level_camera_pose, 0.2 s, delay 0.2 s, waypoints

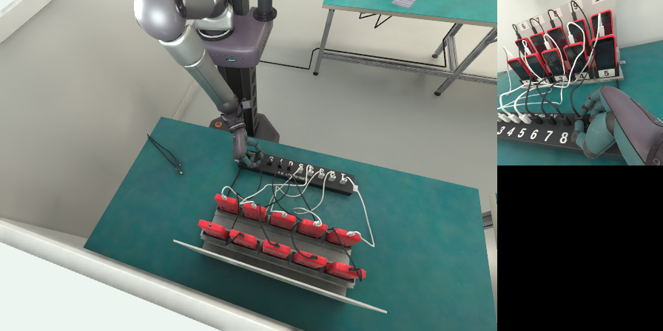R 6 710 375, 73 61 -32, -40 -1 -92, 0, tips 18 36 106, 19 55 109, 6 45 63, -10 43 55, -22 42 49. Base. Camera 754, -5 89 45, 100 6 0
R502677344573561468460499408000t500500500i500500500m500500500r500500500l500500500 B500500500

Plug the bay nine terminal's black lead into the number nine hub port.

R502679344576557468463497407001t502518489i504482487l500500501
